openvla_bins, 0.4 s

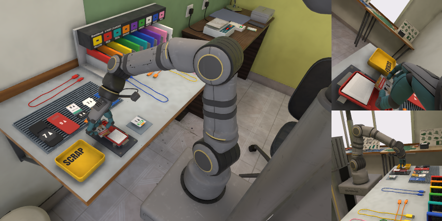R -207 68 708, -3 78 62, -69 43 -58, 20, tips 13 17 91, 14 60 92, 5 38 53. Base. Camera 586, 11 -73 -67

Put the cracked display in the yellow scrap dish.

109 162 89 119 171 163 15 128 126 129 128 130 129 128 128 128 128 128 128
